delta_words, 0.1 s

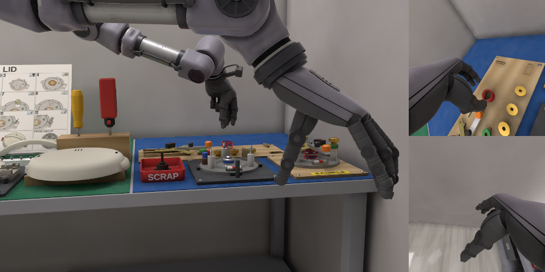R 151 140 493, 0 100 0, 95 0 -30, 96, tips 15 -12 123, 26 105 124, 5 106 125, -16 106 122, -40 102 103. L 64 169 1215, 0 100 0, -36 0 -93, 43, tips 15 -17 124, 23 -76 125, 5 -75 125, -11 -40 66, -27 -38 59. Base. Camera 253, 0 17 99, 100 1 0

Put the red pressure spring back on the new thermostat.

R near 1 L down 28 away 9 ccw 1 open 1t500500500i500500500m500500500r500499499l500500499 B500500500
